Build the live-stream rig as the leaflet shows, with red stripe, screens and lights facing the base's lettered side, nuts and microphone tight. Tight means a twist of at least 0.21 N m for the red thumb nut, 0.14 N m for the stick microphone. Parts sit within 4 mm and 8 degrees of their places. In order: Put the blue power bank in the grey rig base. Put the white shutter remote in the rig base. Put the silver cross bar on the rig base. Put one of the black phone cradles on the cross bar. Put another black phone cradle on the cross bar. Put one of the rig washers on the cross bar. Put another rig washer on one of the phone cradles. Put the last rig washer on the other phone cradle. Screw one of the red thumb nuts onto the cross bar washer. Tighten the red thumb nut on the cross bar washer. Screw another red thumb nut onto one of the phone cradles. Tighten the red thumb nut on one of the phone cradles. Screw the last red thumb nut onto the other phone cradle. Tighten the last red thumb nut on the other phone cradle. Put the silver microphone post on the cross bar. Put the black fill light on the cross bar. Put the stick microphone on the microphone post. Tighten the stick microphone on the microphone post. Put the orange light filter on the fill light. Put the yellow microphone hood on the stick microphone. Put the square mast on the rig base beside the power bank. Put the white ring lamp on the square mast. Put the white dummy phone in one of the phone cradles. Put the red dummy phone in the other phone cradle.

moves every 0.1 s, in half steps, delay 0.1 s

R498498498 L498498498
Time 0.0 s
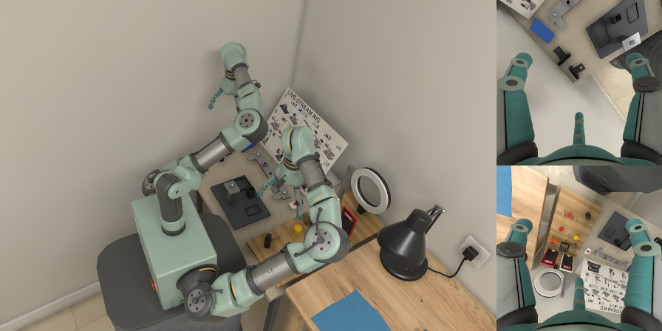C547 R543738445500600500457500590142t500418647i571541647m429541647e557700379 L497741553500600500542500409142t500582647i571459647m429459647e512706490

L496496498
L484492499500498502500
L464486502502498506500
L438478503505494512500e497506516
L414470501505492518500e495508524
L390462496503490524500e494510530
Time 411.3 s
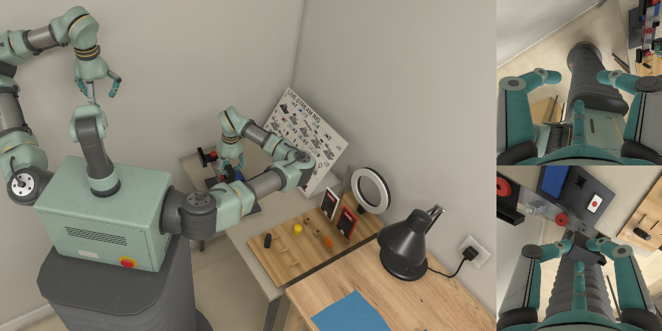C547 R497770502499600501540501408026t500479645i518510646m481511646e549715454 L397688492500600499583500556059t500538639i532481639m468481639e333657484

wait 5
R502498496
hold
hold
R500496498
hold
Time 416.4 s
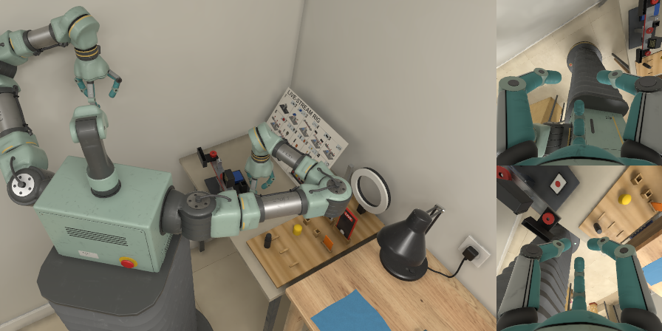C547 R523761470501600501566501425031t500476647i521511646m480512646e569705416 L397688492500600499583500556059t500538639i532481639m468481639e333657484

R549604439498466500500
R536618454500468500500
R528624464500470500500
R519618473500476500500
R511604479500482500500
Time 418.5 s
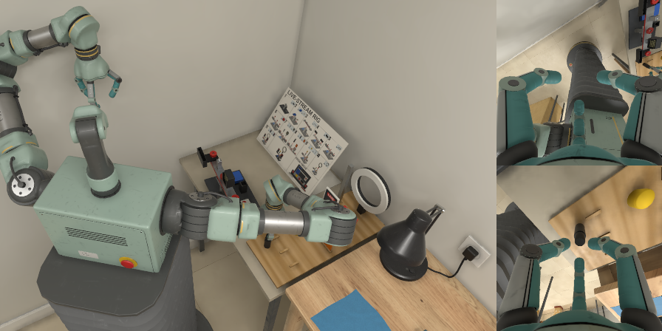C547 R536801455500600500587500450032t500476647i521512646m479512646e570712401 L397688492500600499583500556059t500538639i532481639m468481639e333657484

R498510498
R498524498
R498534498
R500536498
R500534498
R498530496
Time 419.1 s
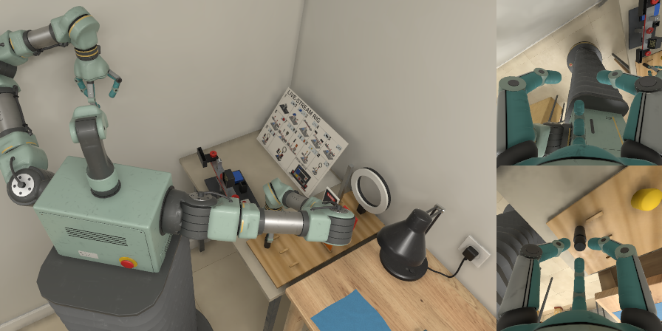C547 R536806455500600500587500450032t500476647i521512646m479512646e570715402 L397688492500600499583500556059t500538639i532481639m468481639e333657484

R498518498
R498508496
hold
hold
hold
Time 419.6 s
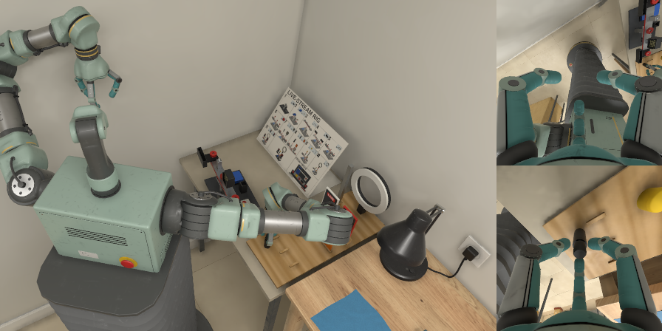C547 R536810455500600500587500450032t500476647i521512646m479512646e569717403 L397688492500600499583500556059t500538639i532481639m468481639e333657484

Rt500505500i496498500m504498500
hold
Rt500505500i496498500m504498500
Rt500505500i496498500m504498500
Rt500505500i496498500m504498500
Rt500505500i496498500m504497500
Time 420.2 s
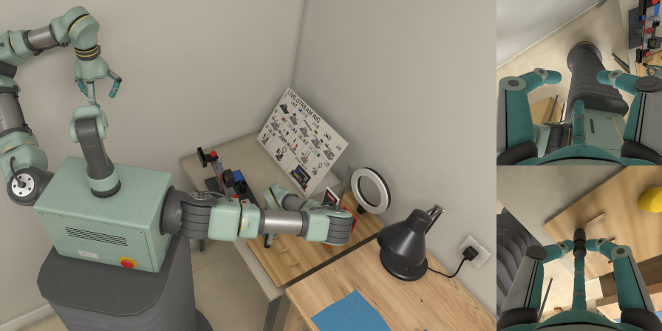C547 R536810455500600500587500450021t500483647i516509646m484510646e569717403 L397688492500600499583500556059t500538639i532481639m468481639e333657484

Rt500501500i500501500m504497500
Rt500504498i495497498m504497498
Rt500510495i488492493m511493493
Rt500511494i486491492m513493492
hold
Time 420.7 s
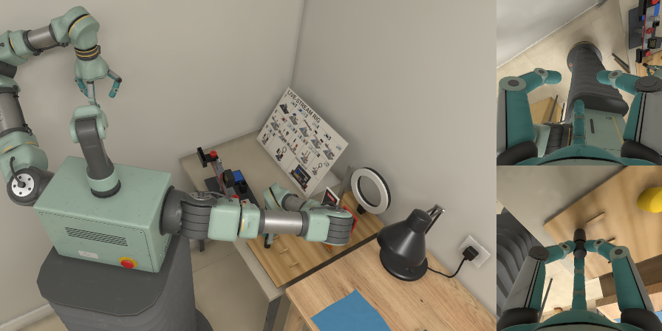C547 R536810455500600500587500450016t500485647i515509646m486508646e569716403 L397688492500600499583500556059t500538639i532481639m468481639e333657484

hold
R498470500
R496440500500498500500t500511495i486492492m512493493
R492404506500490500500i486491492m513493493
R489384511500480500500
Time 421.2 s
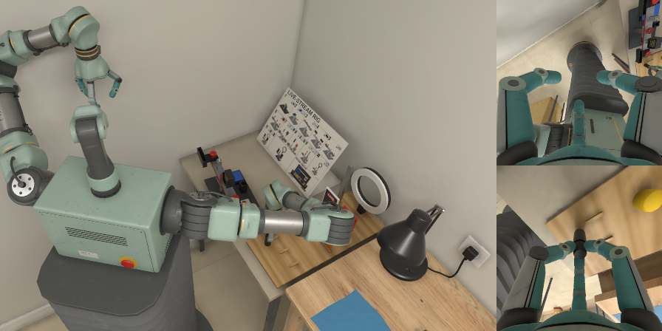C547 R536805455500600500587500451015t500485646i514509646m487508646e570715402 L398688492500600499583500556059t500538639i532481639m468481639e333657484

R485370517500472500500t500512494i485490491m514492492
R483366519500468500500t500514493i483489490m516491490
R481364519500468500500i482489489m517490490
R481364521500468500500
R476368529498466500500m517491490
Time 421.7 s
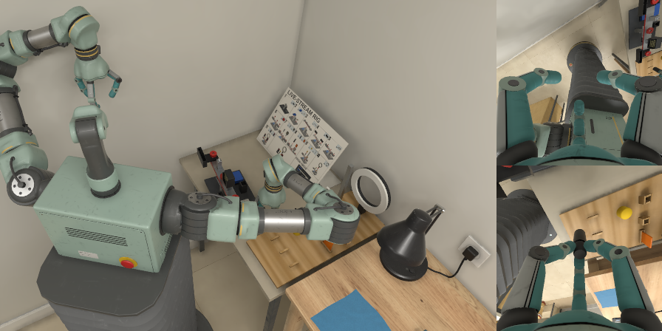C547 R533778459500600501595500469015t500485646i514508646m487508646e570708400 L397688492500600499583500556059t500538639i532481639m468481639e333657484

R468376540498464500500
R453394559498462500500e489476593 Le502500500
R440416577500462500500
R427446594500462500500
R421470604500464500500
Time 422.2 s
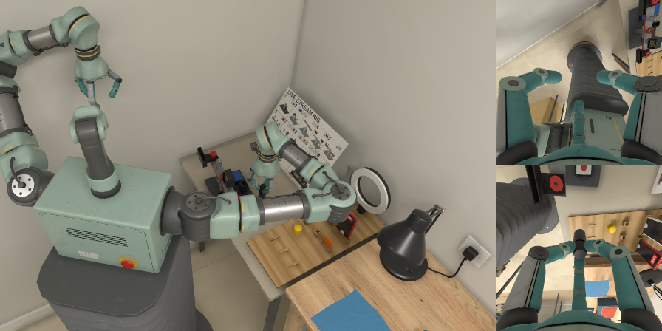C547 R525755471500600500600500496015t500485646i514508646m487508646e569703413 L398688492500600499583500556059t500538639i532481639m468481639e333657484

R418488607500466500500
R418494609500466500500
R418496607502468500500
R418496607502468500500
R418498607502468500500
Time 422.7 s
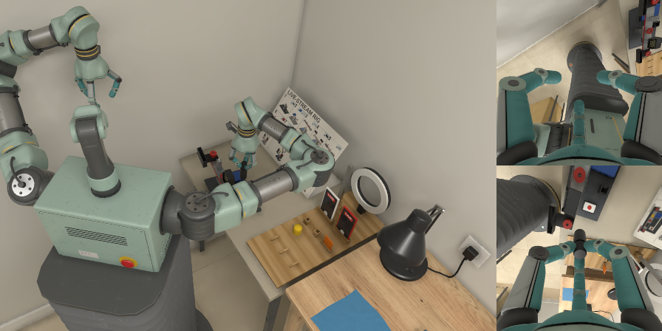C547 R508753494500600499598501521015t500485646i514508646m487508646e559701442 L397688492500600499583500556059t500538639i532481639m468481639e333657484

R418498609502468500500
R418498607502468500500
R421500604502468500500
R433512588502472500500
R449526567502480500500
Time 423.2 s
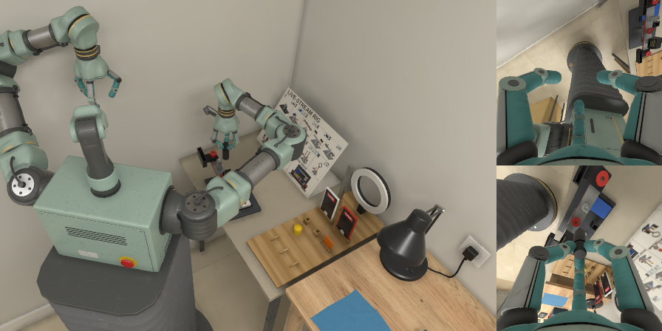C547 R491753517500600499590501544015t500485646i514508646m487508646e541698464 L397688492500600499583500556059t500538639i532481639m468481639e333657484

R470536538502488500500
R487538515
R498526502
hold
hold
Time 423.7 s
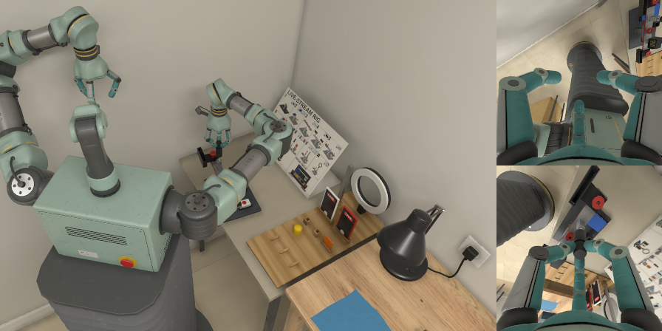C547 R486760525500600500586500550015t500485646i514508646m487508646e532701471 L397688492500600499583500556059t500538639i532481639m468481639e333657484

hold
hold
hold
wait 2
Ri483488489
hold
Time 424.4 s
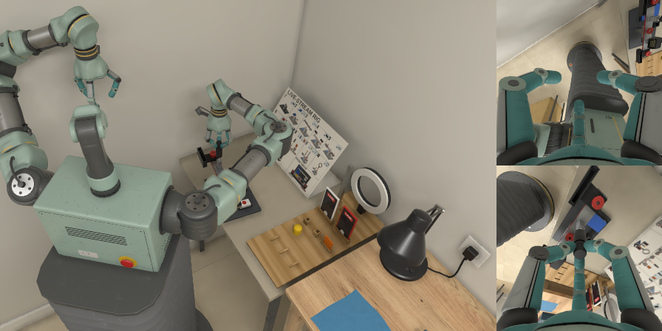C547 R486761525500600500587500550015t500485646i514508646m487508646e532702471 L397688492500600499583500556059t500538639i532481639m468481639e333657484

hold
hold
R500498496
R502498496
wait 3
R500504498500500502500
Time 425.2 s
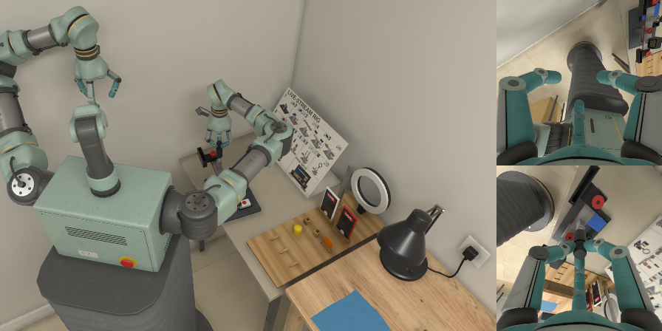C547 R486761524500600500587500550015t500485646i515508646m487508646e532702471 L397688492500600499583500556059t500538639i532481639m468481639e333657484

R502512498500500504500
R502518500502500506500
R502518500
R502514500
R502508498
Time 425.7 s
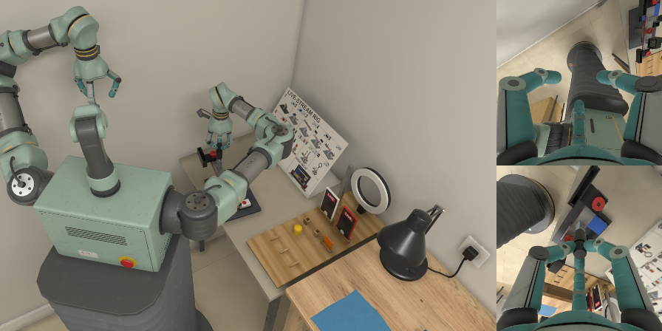C547 R486764525497600501586502550015t500485646i515508646m487508646e533704470 L397688492500600499583500556059t500538639i532481639m468481639e333657484

hold
R502502496
R502502496
R502502496
R500502496
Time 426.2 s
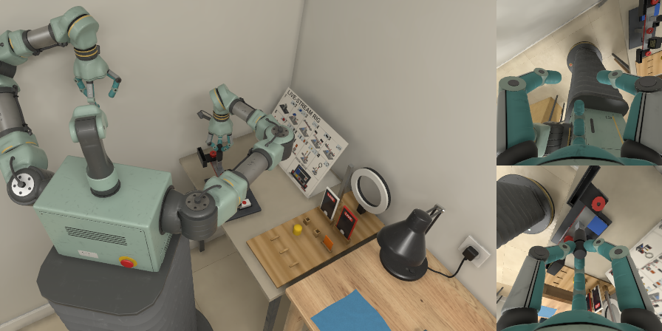C547 R487765525497600501587502550015t500485646i515508646m487508646e534705470 L397688492500600499583500556059t500538639i532481639m468481639e333657484

R500504498
hold
hold
hold
hold
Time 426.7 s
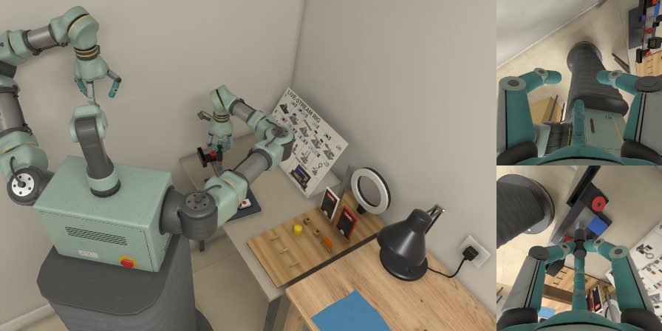C547 R487766525497600501586502550015t500485646i515508646m487508646e534706470 L397688492500600499583500556059t500538639i532481639m468481639e333657484

R500498496
R500502496
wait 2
R500500496498544500500t501514493i483489490m515491491
R500500498496588500500t501513494i484490491m514492492e492530502
R500500498496624502500t501512494i485491491m512492493
R500500498496634502500t501512494
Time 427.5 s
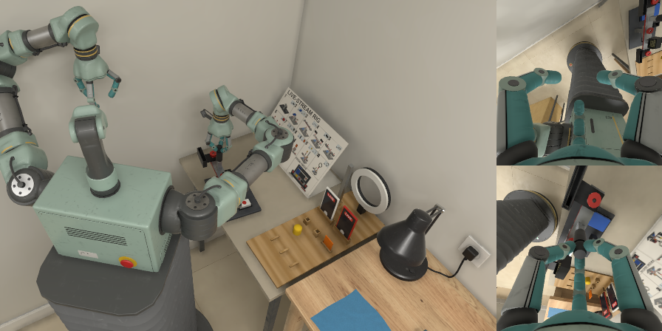C547 R486766525497600501597503524015t500485646i515508646m487508646e533707470 L397688492500600499583500556059t500538639i532481639m468481639e333657484

R502500496496638500500t501511495i486491492m511492494
R502500496496638500500t501511495i486492492
R500500496496638500500t501511495
R500500496496638500500t501511495m511493494
R500500496496638500500t501511495
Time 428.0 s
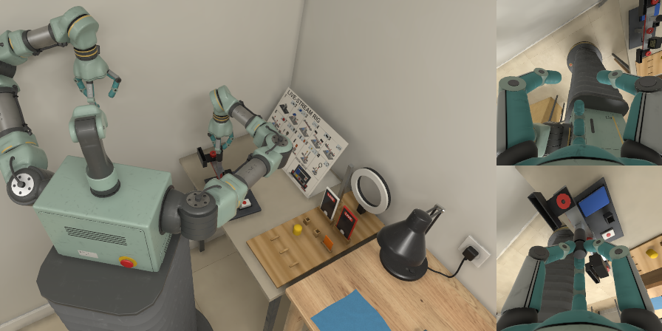C547 R486766525497600501573503431015t500485646i515508646m487508646e533714469 L397688492500600499583500556059t500538639i532481639m468481639e333657484

R500500496496638500500t501511495i487492493m510493494
R500500496496636502500e492516502
R500500496496636502500
R500500496496636502500e494502504
R500500496494630500500e494496504
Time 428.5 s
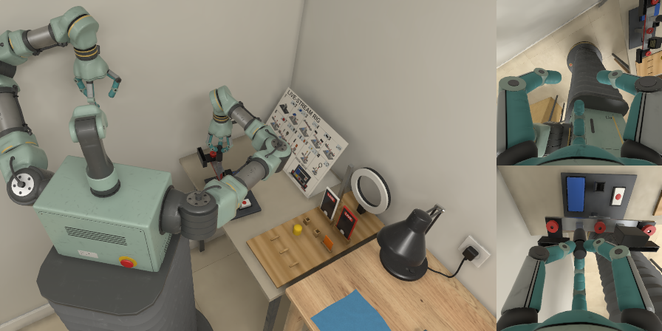C547 R487767525497600501481501402015t500485646i515508646m487508646e532718469 L397688492500600499583500556059t500538639i532481639m468481639e333657484

R500500498496592500500
R500500498498550500500
hold
hold
hold
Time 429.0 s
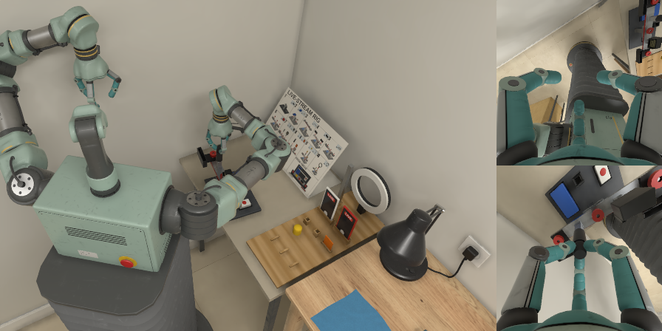C547 R487767525498600501436499423015t500485646i515508646m487508646e531718469 L397688492500600499583500556059t500538639i532481639m468481639e333657484

hold
Rt501505498i493496497m505496498
Rt500500501i499500500m501500500
Rt500498500i501501500m499501500
Rt500497500i502501500m498501500
Rt500497499i503502499m497502499
Rt500492500i506504500m493504500
Rt500493500i505503500
R500496496
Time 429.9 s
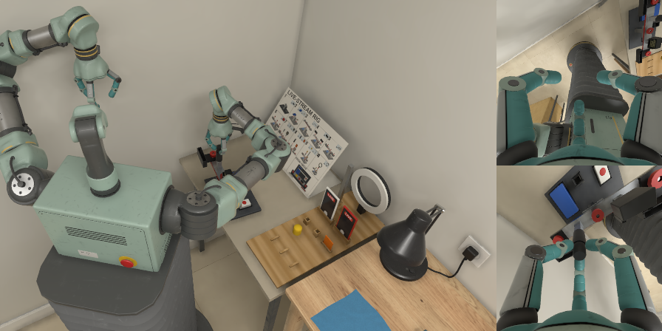C547 R487767525498600501436499423025t500480647i519510646m483511646e531718469 L397688492500600499583500556059t500538639i532481639m468481639e333657484

hold
hold
R500502498500500498500
R500514500498500496500
R500522500498500494500
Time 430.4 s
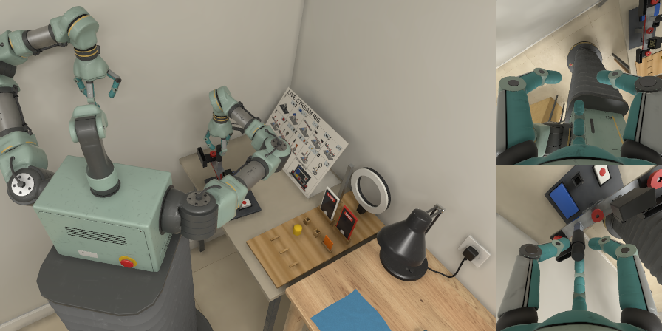C547 R487767525498600501436499423034t500475647i522512646m478513646e532718469 L397688492500600499583500556059t500538639i532481639m468481639e333657484

R500526498
R500520498500478498500
R500512496502436500500
R500502498502398500500
R500498496500376500500
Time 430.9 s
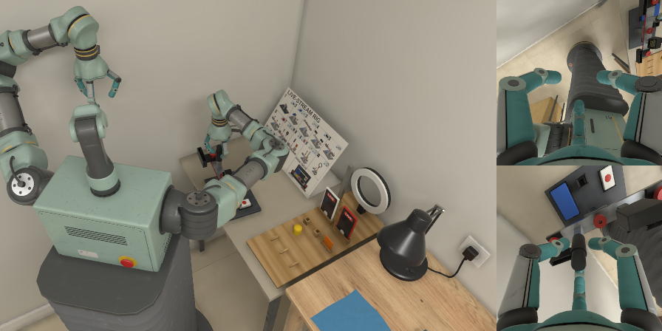C547 R487772525500600500453500412034t500475647i522512646m478513646e530719470 L397688492500600499583500556059t500538639i532481639m468481639e333657484

R500496498500370500500
R500498498500368500500
R500496498500368500500
R500496498500368500500
R500496496500368500500
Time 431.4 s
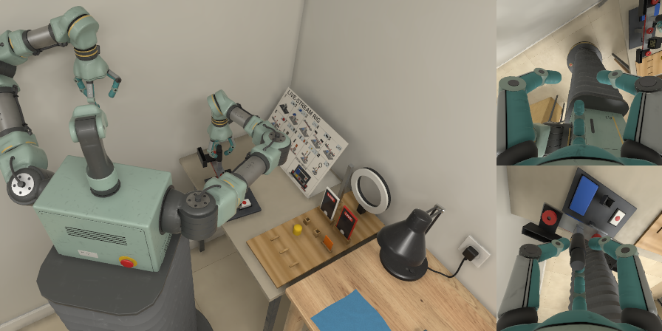C547 R487772525500600500544500410035t500475647i522512646m478513646e532712470 L397688492500600499583500556059t500538639i532481639m468481639e333657484

R500498496500368502500e498478504
R500496496500368502500
R500498496500368500500
R502496498500368500500
R500498498500368500500
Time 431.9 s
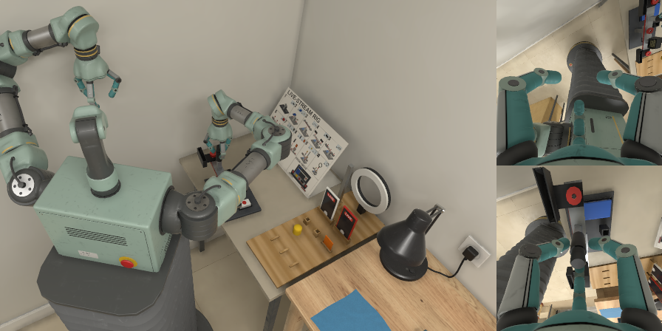C547 R487772525500600500599500486035t500475647i522512646m478513646e532706471 L397688492500600499583500556059t500538639i532481639m468481639e333657483

R500496498500368500500e494482504
R500496498500368500500
R500496496500368500500
R500498498500368500500
R500498498500390500500
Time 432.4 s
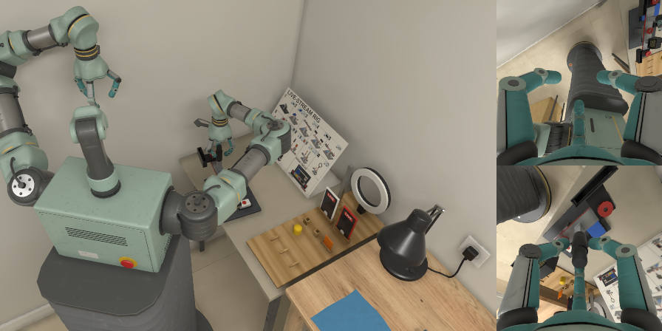C547 R487772525500600500568500573035t500475647i522512646m478513646e532701471 L397688492500600499583500556059t500538639i532481639m468481639e333657483

R500498498500432500500
hold
hold
Rt500505500i497498500m504497500
R500498496500500500500
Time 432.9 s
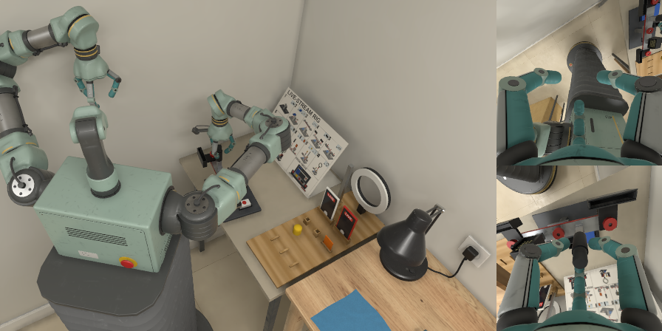C547 R487772525500600500534500594034t500475647i522512646m478513646e531699472 L397688492500600499583500556059t500538639i532481639m468481639e333657483

Rt500505500i497498500
Rt500505500i496498500m504498500
Rt500505500m504498500
Rt500500499i501501500m504498500
Rt500502499i499499499m501499499
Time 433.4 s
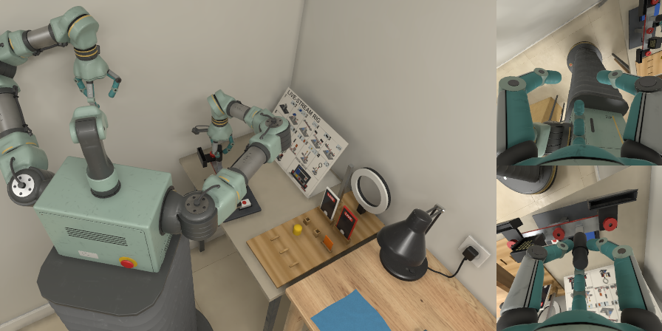C547 R486772525500600500534500594023t500482647i518511647m484510647e531699472 L397688492500600499583500556059t500538639i532481639m468481639e333657483

Rt500506497i493496497m505497497
Rt500510496i488493495m508495495
Rm509495496
Rt500508497i490494496
hold
R500496498500522500500
R500496498500564500500
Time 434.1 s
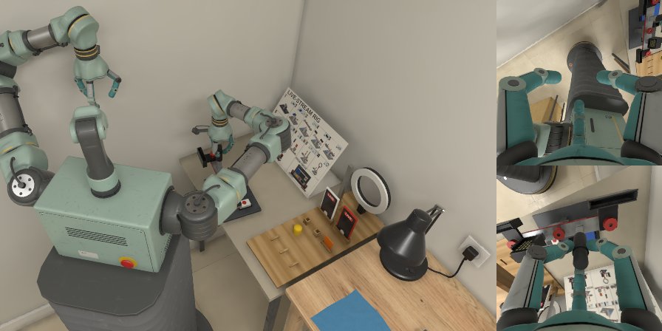C547 R487772525500600500534500594021t500483646i518511646m485509646e531699472 L397688492500600499583500556059t500538639i532481639m468481639e333657483

R500498498500602500500
R502498498500624500500e500528500 Le502502504
R502498498500630500500
R502498496500632500500
R500498496500632500500
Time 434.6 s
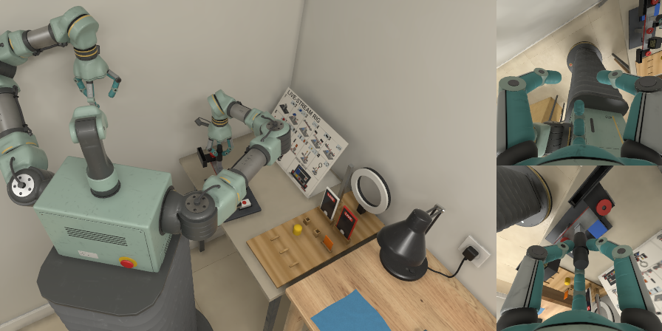C547 R487772525500600500585500553021t500483646i518510646m485510646e532702471 L397688492500600499583500556059t500538639i532481639m468481639e333657483

R500498496500634500500
R500498498500634500500
R500498498500632500500
R502498498500632498500e494534500
R502498496500632498500
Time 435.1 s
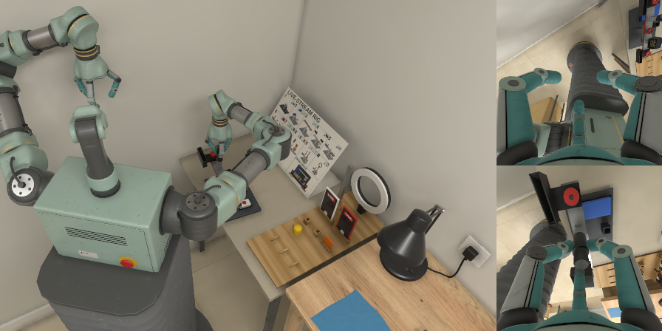C547 R486772525499600500591501459021t500483646i518510647m485510646e532707471 L397688492500600499583500556059t500538639i532481639m468481639e333657484

R502498496500632498500i488494495m508494496
R500498496500632500500i489494495m507494496
R500498498500632500500m508494496
R500498498500632500500
R500498498500632498500
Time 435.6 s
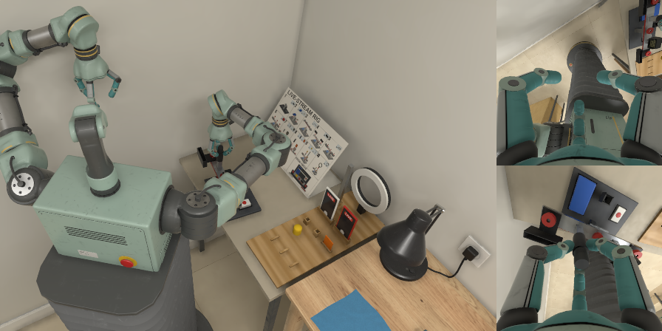C547 R487772525500600500518500402021t500483646i518510647m485509646e532714470 L397688492500600499583500556059t500538639i532481639m468481639e333657484

R500498496500632498500
R500498496500610500500
R500498496500568500500
R500498496500530500500
hold
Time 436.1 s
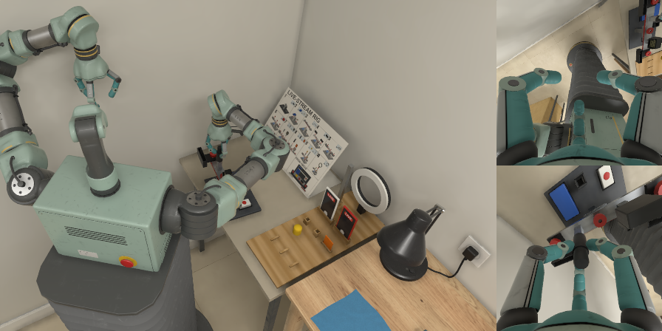C547 R487772525500600500439500421021t500483646i518510647m485509646e531719470 L397688492500600499583500556059t500538639i532481639m468481639e333657484

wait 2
Rt500505498i492496496m506496497
Rt500502499i497498499m502499499
Rt500499500i501500500m499500500
Rt500498500i502501500m498501500
Rt500497500i503502500m497502500
Rt500496500i504502500m496502500
